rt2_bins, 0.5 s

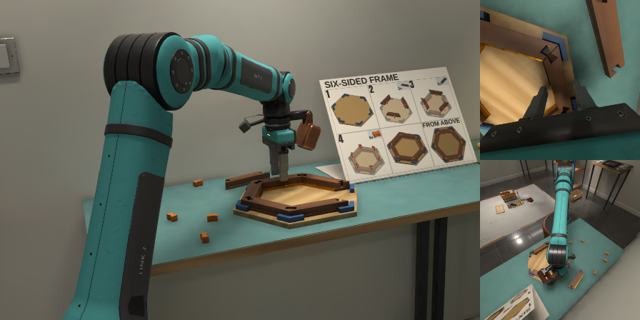R 752 -398 47, 0 0 -100, 98 22 0, 50. Camera -580 -197 455, 96 -7 -26, -9 -99 -6

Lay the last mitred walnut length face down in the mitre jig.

0 177 177 131 128 128 160 139
